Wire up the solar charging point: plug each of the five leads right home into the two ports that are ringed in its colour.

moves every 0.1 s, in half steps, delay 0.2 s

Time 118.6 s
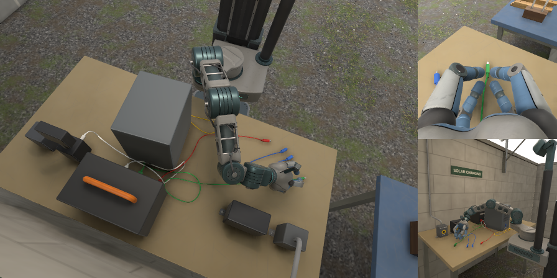C565 R606716313581557515473558423022t500480657i520500658m500520657r479500657e526651353

R530522505
R522520505
R513520503e507514502
R504520501e502516500
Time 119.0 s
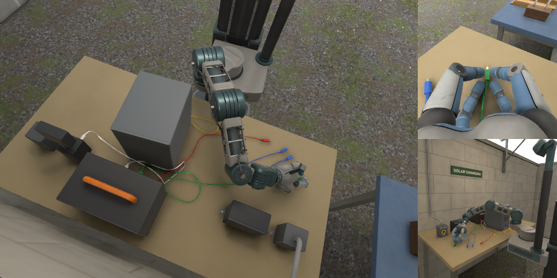C565 R612720314581557515473558423022t500480657i520500658m500520657r479500657e530653352

R498516499e498510500
R498512500e500508498
R500510500r499500501
Rm500503501
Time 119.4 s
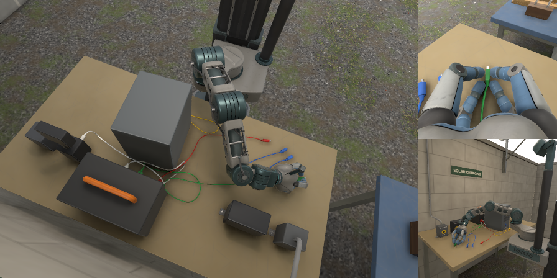C565 R612723314581557515473558423020t500480657i520500658m500518657r481500656e530656352

Rt500505500i494500500m500498501r501500502
Rr502500502
Rt500505500i494500500m500503501r497500501
Rt500505500i494500500
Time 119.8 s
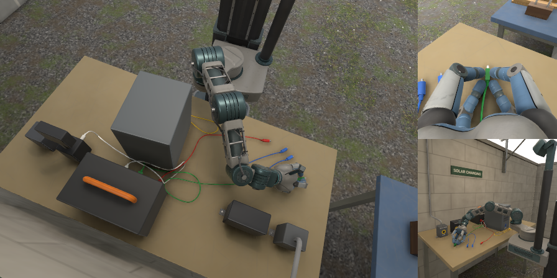C565 R612723314581557515473558423014t500483658i517500658m500516657r484500657e530656352

Rt500505500i494500500
Rt500505500i494500500
Rt500506500i499500500
Rt500503499i495500498m500500501r500500501
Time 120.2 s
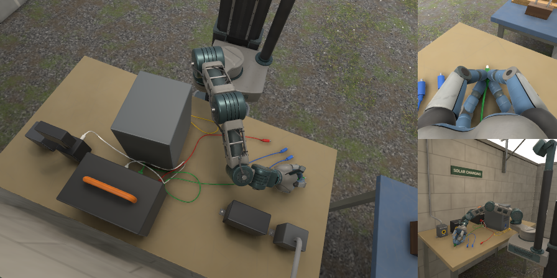C565 R612723314581557515473558423010t500488658i512500659m500516656r484500656e530656352

Rt500506496i489500494m500494498r505500498
Rt500507496i488500494m500493498r507500498
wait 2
R500500500i488500494m500494497r506500497
R500494500t500508496i487500494m500492497r508500497
R500486500i486500493m500491496r509500496
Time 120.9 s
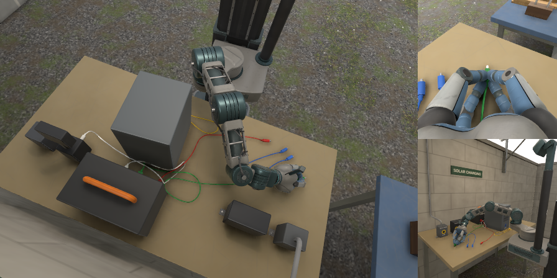C565 R612723314581557515473558423007t500489658i511500658m500515656r485500656e530656352

R500480500t500506497i490500495m500495498r505500498
R500476500m500495497
R500470500
R498462500
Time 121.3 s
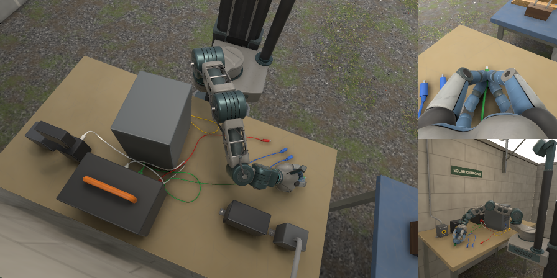C565 R612720314581557515473558423006t500490658i510500658m500515657r485500656e530653353

R498462500
R500476500
hold
hold
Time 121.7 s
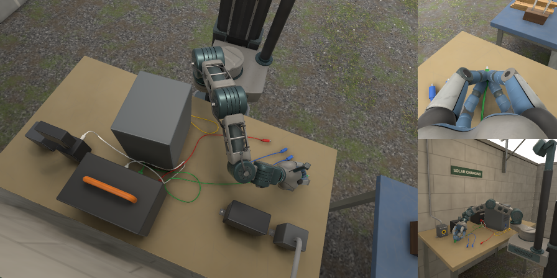C565 R612713314581557515473558423006t500490658i510500658m500515656r485500656e530649354

R500500500
R496498501500502500500
R477488497501508504500
R453474495503516505500
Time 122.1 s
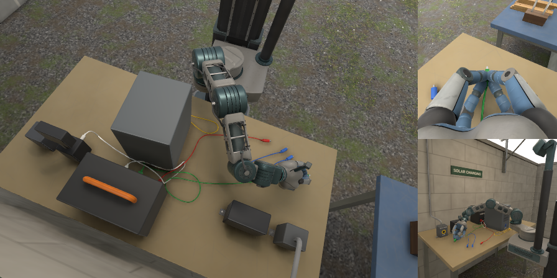C565 R612713314581557514472558424006t500490658i510500658m500515656r485500656e529649354

R433462496503522505500
R420456495504526507500e445454553
R416454494504528507500
R414454494504528507500
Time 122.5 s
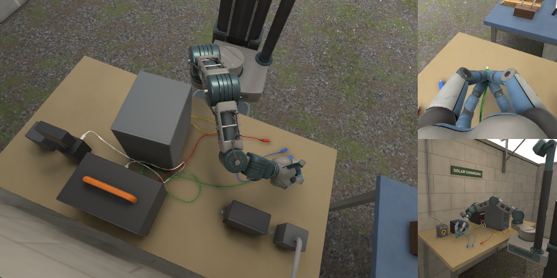C565 R599706312580560503458559430006t500490658i510500658m500515656r485500656e520640363

R416454494502526508500
R416454494502526508500t500507497i489500494m500493497r506500497
R416454494502528508500t500507496i488500493m500492496r508500496
R416454494499528506500t500506497i490500495m500494498r505500498
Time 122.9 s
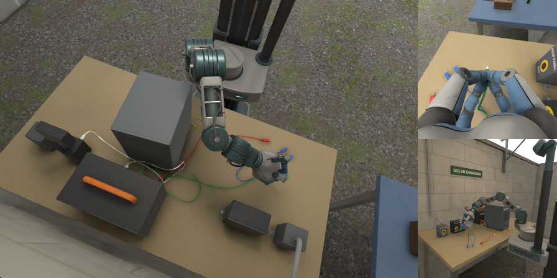C565 R578694310575565486440557444006t500490658i510500658m500515656r485500656e510629376

R416456494499528506500i489500494m500493497r506500497
R416456492499528506500i490500495m500495497r505500497
R416456492499528504500
R416456494499528504500
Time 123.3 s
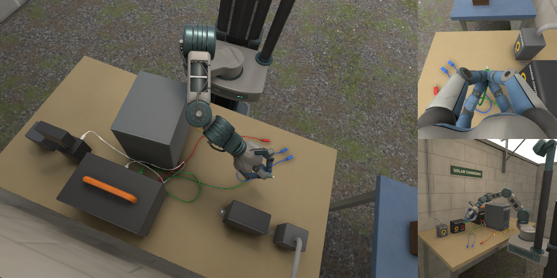C565 R559685308567568470427554458006t500490658i510500658m500515656r485500656e503621389

R416456492499528504500e475484551
R418456491499528502500m500494498r505500498
R416458492499528502500
R416460492497528503500
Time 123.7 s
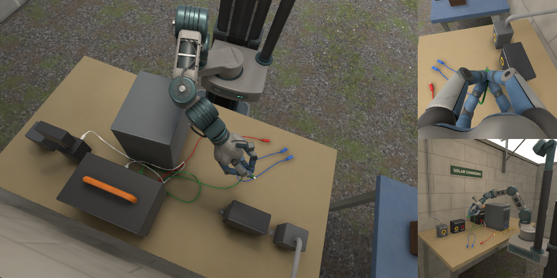C565 R543676307559569458419552472006t500490658i510500658m500515656r485500656e497617400

R415460490497530503500
R416458492496530501500
R415460490496530501500
R415462490496530501500
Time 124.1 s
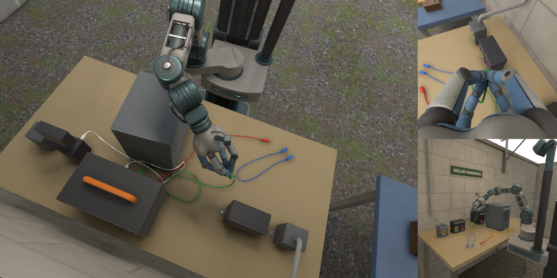C565 R524667304548568444414550489006t500490658i510500658m500515657r485500656e494613408

R415462490496530501500
R415462488496530501500
R413464488496530499500
R415464488496530499500
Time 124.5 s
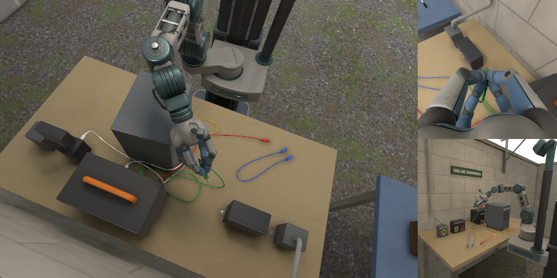C565 R503658301532566432414550509006t500490658i510500658m500515657r485500656e492611413

R413468490496532499500
R412472495496532499500e492502516
R410482503494532499500m500494497r506500497
R408490512494532499500
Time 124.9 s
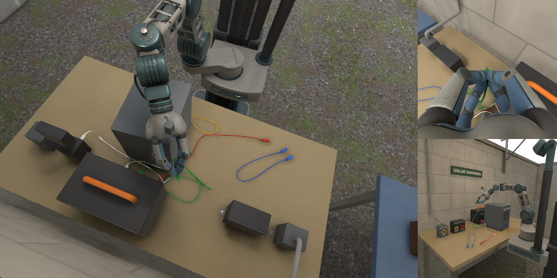C565 R483652300516564425419552527006t500490658i510500658m500515657r485500656e490611416

R409496516496532499500
R408500518496532499500
R408502520494532499500
R408504520494532499500
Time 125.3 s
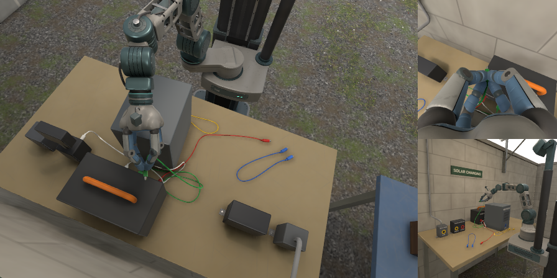C565 R465651303500561421427554542006t500490658i510500658m500515657r485500656e489610421

R410504520496532499500
R410504520496532499500
R418504520496528499500
R430504517496524499500
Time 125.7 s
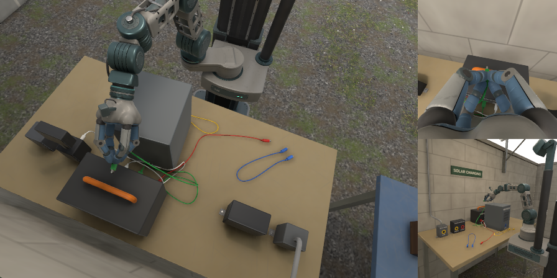C565 R445652307482558421439556555006t500490658i510500658m500515657r485500656e488610423

R446504513496520499500e490506502
R465502507496514501500
R481500505
R494500501500502500500
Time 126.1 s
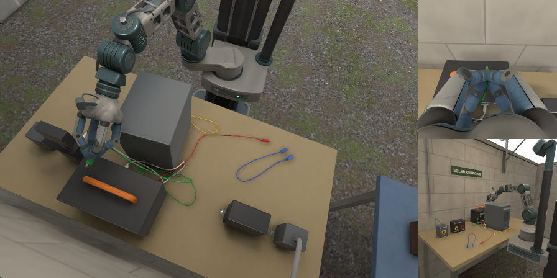C565 R432652310471556422448559562006t500490658i510500658m500515657r485500656e486611423

R500500500
hold
hold
hold
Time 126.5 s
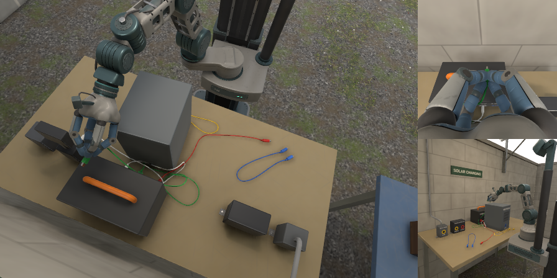C565 R431652310470556423449559562006t500490658i510500658m500515657r485500656e486611423

hold
hold
hold
hold
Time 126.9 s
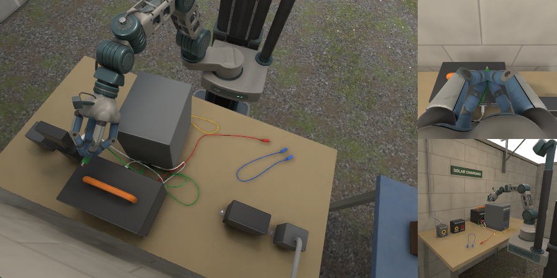C565 R431652310470556423448559562006t500490658i510500658m500515657r485500656e486611423

hold
hold
hold
hold
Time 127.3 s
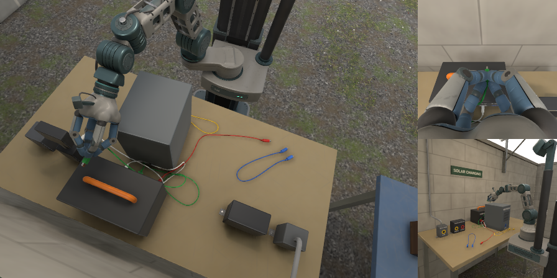C565 R431652310470556423448559562006t500490658i510500658m500515657r485500656e486611423

R484500518
R464498538498502500500
R448496556
R445498563499500502500
R442500566499500506500
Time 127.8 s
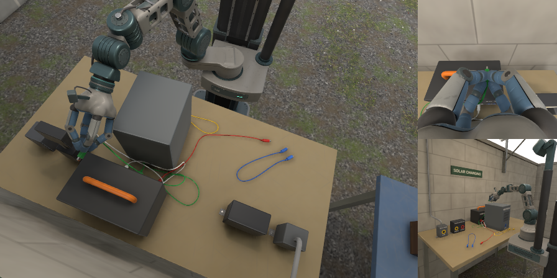C565 R425652317469555422449559562006t500490658i510500658m500515657r485500656e484611427

R442500568500500510500
R442504568503500514500
R445506569504498517500
R445510569505498519500
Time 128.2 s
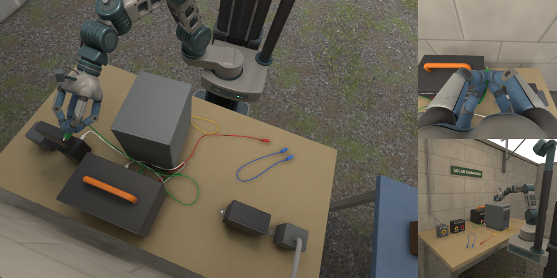C565 R412652332465553423445555563006t500490658i510500658m500515657r485500656e482611435

R447510569506498523500
R447512569506498525500
R447514569507498527500
R447518569508498531500e492506535
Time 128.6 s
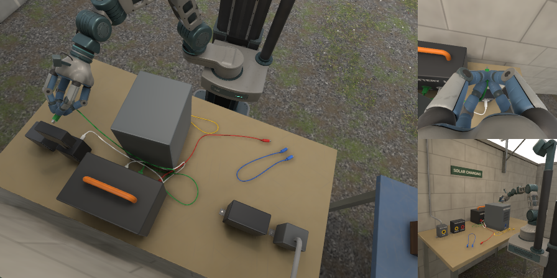C565 R398655349456549424434540564006t500490658i510500658m500515657r485500656e481611442

R446518567508498533500e490508533
R444520565510500535500
R443524561511500536500
R444528559511498538500
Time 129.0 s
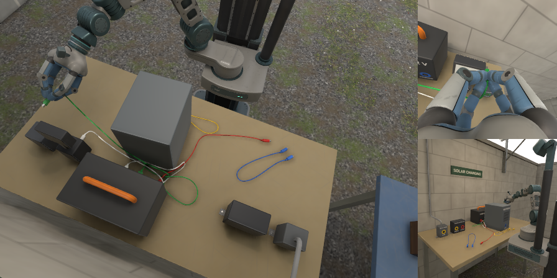C565 R388658361447543427427521565006t500490658i510500658m500515657r485500656e478612449

R444528559511498538500
R445530554511500538500
R448534548512500540500
R454540540512498540500
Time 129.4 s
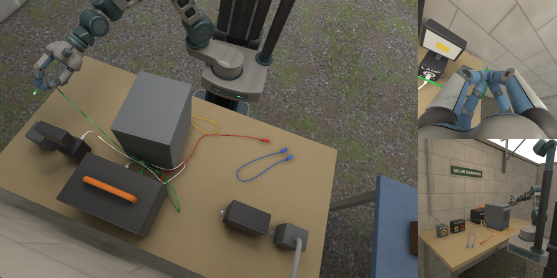C565 R375664374437532429424494565006t500490658i510500658m500515657r485500656e473615452

R461546534514498540500
R472556521514500540500
R483568506515500537500
R499578488516498533500e464554486
